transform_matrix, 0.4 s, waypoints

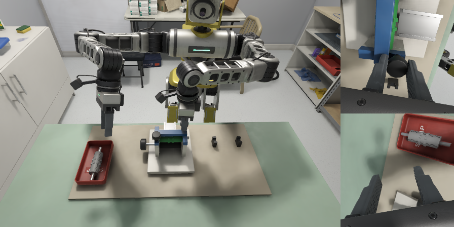R 548 -320 1037, 49 -10 -87, -78 -50 -38, 50. L 463 -74 983, 0 0 -100, -100 2 0, 28. Camera 931 -114 1498, -71 -2 -71, -4 100 2
right matrix: 0.399 -0.778 0.485 0.548 -0.860 -0.501 -0.097 -0.320 0.318 -0.379 -0.869 1.037; gripper: 0.050
left matrix: -0.022 -1.000 0.000 0.463 -1.000 0.022 0.001 -0.074 -0.001 0.000 -1.000 0.983; gripper: 0.028

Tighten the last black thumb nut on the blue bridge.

right matrix: 0.399 -0.778 0.486 0.547 -0.860 -0.501 -0.096 -0.320 0.318 -0.379 -0.869 1.037
left matrix: -0.808 -0.589 0.001 0.463 -0.589 0.808 -0.002 -0.073 0.001 -0.002 -1.000 0.983; gripper: 0.000
